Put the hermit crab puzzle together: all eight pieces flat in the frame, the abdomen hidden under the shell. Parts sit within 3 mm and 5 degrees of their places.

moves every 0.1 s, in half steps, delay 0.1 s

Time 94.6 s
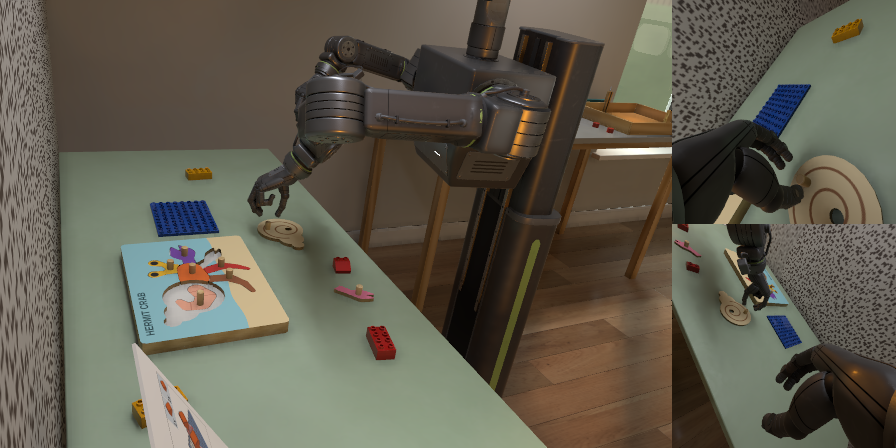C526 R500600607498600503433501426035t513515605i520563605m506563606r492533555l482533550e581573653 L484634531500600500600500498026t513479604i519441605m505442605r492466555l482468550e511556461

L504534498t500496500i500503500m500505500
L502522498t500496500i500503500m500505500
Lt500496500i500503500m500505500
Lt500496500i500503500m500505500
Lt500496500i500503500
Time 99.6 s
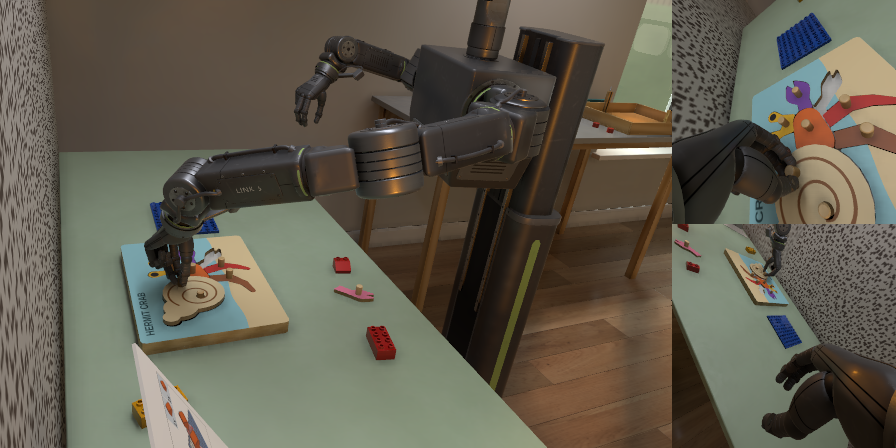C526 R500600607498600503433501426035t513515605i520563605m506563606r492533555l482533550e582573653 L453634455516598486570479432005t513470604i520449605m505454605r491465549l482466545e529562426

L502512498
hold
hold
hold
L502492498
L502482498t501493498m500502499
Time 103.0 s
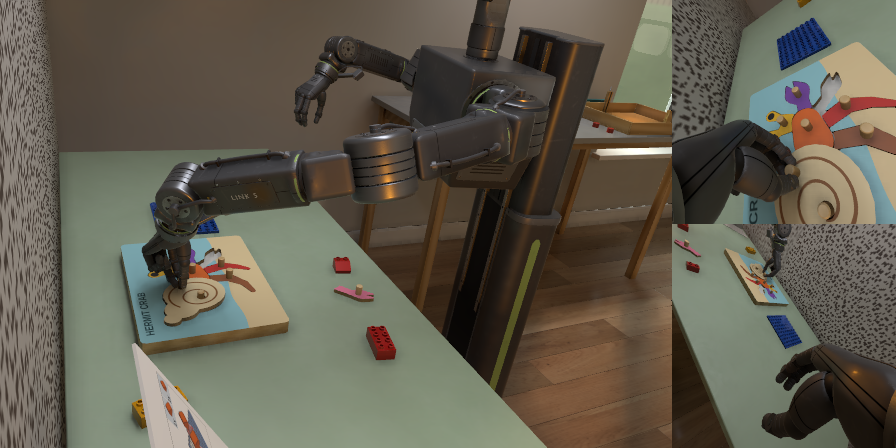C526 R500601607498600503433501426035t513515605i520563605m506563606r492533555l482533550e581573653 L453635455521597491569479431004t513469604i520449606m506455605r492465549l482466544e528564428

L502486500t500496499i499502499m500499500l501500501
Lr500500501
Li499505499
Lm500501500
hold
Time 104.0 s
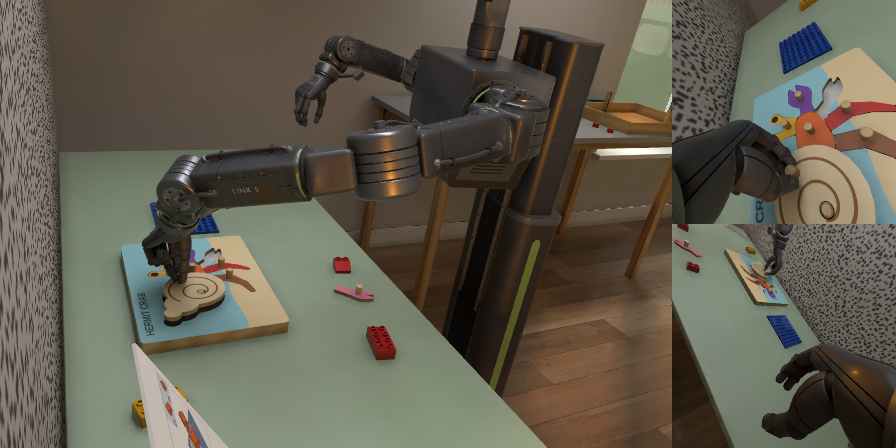C526 R500600607498600503433501426035t513515605i520563605m506563606r492533555l482533550e581573653 L453632455520598491569479431005t512469605i520448606m505455605r492465550l482466545e529563426

L502514500i499505499
L502516500
L502514500t501495498m500501499
L502512498i499504499m500501500
Li500503499
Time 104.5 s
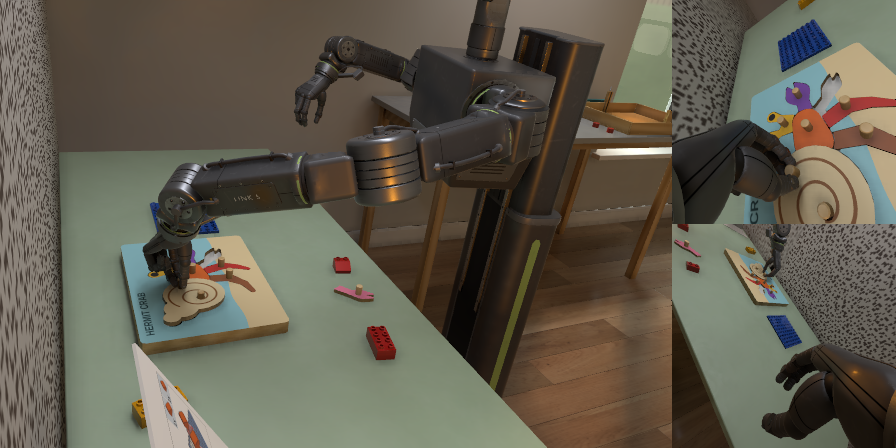C526 R500600607498600503433501426035t513515605i520563605m506563606r492533555l482533550e581573653 L454635455519598491569481431005t512469604i520449606m505454605r492465551l482467546e529565427

Li499505498
hold
hold
L502492498t501495499r500500499l500499499e498486502
L502482498t501494498m500501499e502484498
L502474500
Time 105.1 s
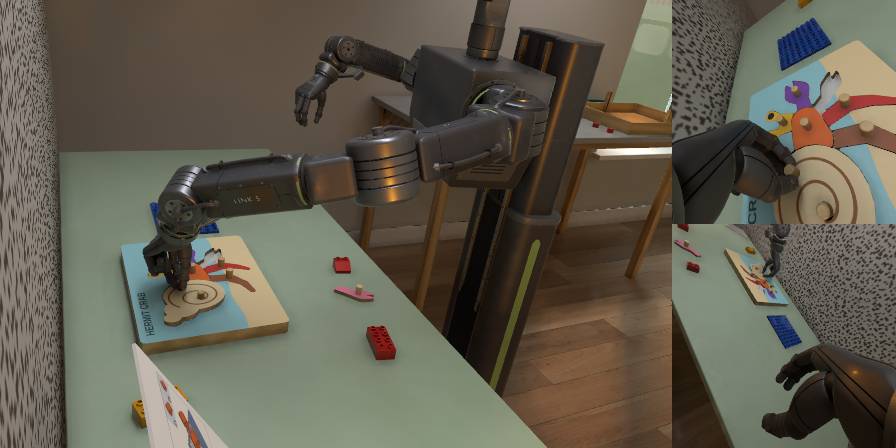C526 R500600607498600503433501426035t513515605i520563605m506563606r492533555l482533550e581573653 L454636455519598491570481431005t512469604i520448605m505455605r492465550l482466545e529565427

L502474500t501495499m500500499
L502482500
hold
Lm500500501
hold
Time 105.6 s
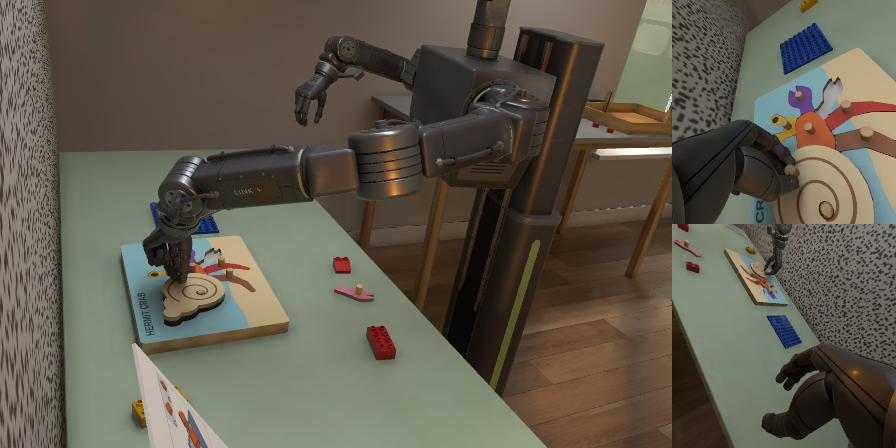C526 R500600607498600503433501426035t513515605i520563605m506563606r492533555l482533550e582573653 L453632455519598491570481431005t513469605i520449605m505455604r492465550l482466545e529562426

hold
L500500500500498496500
L500502500503498492500
L500508500505498492500
L500512498
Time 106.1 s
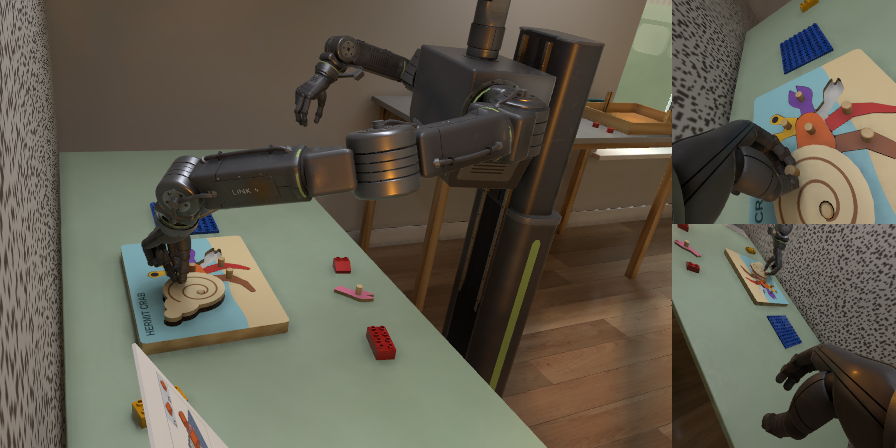C526 R500600607498600503433501426035t513515605i520563605m506563606r492533555l482533550e582573653 L453632455521597492570479431005t513469605i520449605m505455605r492465550l482466545e528563427

L502516498
L502514500
L502512500
L502510500
L502508498
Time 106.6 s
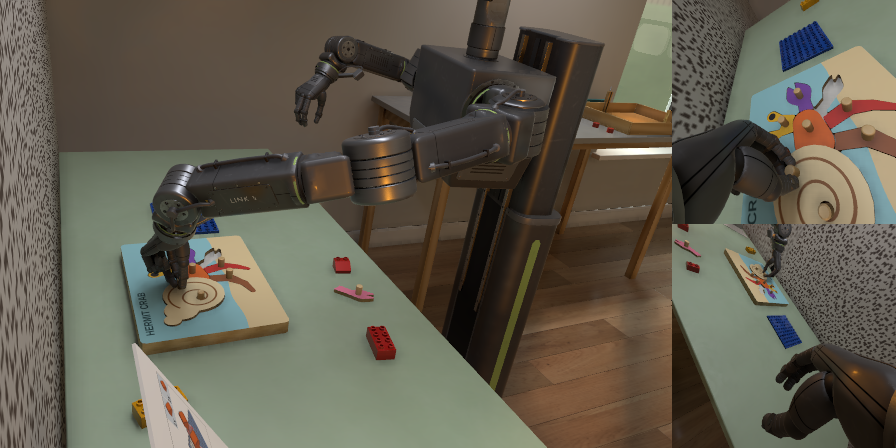C526 R500600607498600503433501426035t513515605i520563605m506563606r492533555l482533550e582573653 L453636455522597494570480431005t513469605i520449605m505455605r492465550l482466545e527565428

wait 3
L502498500t500497499i500502500
Lt499500500i500501500
L502496500t500501500i500499500m500499500
L502494500t500502500i500498500m500498500
L502484498t500502500i500497500m500497500
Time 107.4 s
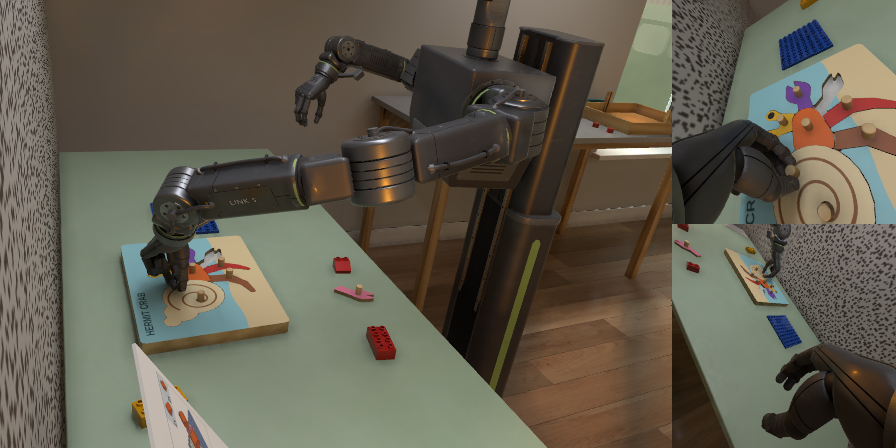C526 R500600607498600503433501426035t513515605i520563605m506563606r492533555l482533550e582573653 L453636455522597494570479431007t512471605i520447606m505454605r492465550l482466545e527566429

L508474501500502500500t500503500i500497500m500496500
L530462505500512502500t500508500i500492500m500489500r500500502l500500501
L559456514502526504500t500513499i500488499m500485500r500500503e537466455
L596456522503542506500t500511500i500492500m500487500l500500501e561466436
L628462529505556509500i500497500m500493500l501502503e578468427
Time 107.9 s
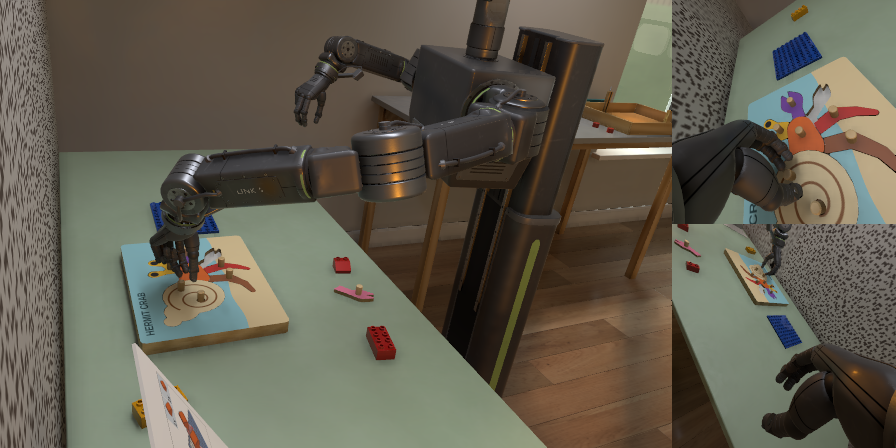C526 R500601607498600503433501426035t513515605i520563605m506563606r492533555l482533550e582573653 L458630456520598492564480426029t512481604i520437605m505441605r492465552l482466546e530562425

L653472534507568509500i500501500m500498500r500500502e590482427
L669480537509574509500e595492431
L675488540511578509500t501500500l500500502e592500441
L677494540513580507500r500501501e592506449
L677502540514580505500e585510458
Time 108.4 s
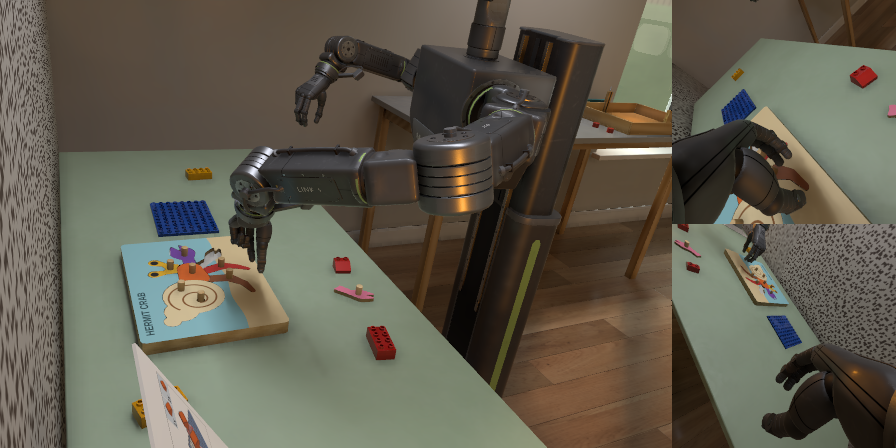C526 R500600607498600503433501426035t513515605i520563605m506563606r492533555l482533550e581573653 L489626463508599489523488403036t512485605i520436605m505436605r492465554l482468549e548558410

L675506538516580504500e576514467
L669510537516576504500r500500501e567512475
L657514534514572501500
L632514529512560501500
L602514522510546499500
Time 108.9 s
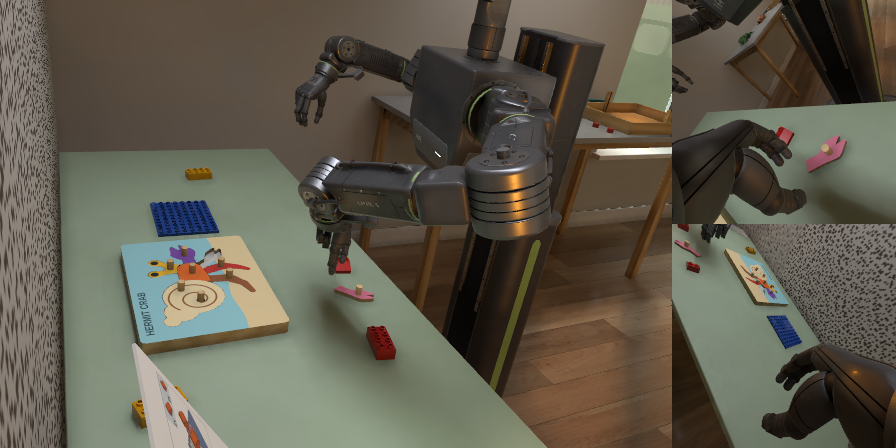C526 R500600607498600503433501426035t513515605i520563605m506563606r492533555l482533550e581573653 L523627471500600496471496404036t513485605i520436605m505436605r492466556l482467550e564560403

L565510515506530499500
hold
hold
hold
L502500500
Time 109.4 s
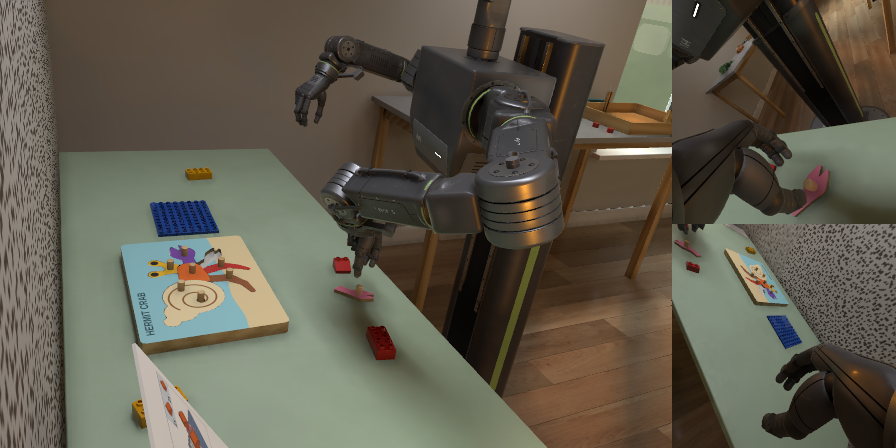C526 R500600607498600503433501426035t513515605i520563605m506563606r492533555l482533550e581573653 L533629473500600500455500411036t513485605i520436605m505436605r492466556l482467550e567562402

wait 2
L500522498t500496500i500503500m500503500
L500542496t500494500i500505500m500505500
L500554496i500505500
L500552496t500495500i500505500m500505500
L500542498t500495500i500505500m500505500
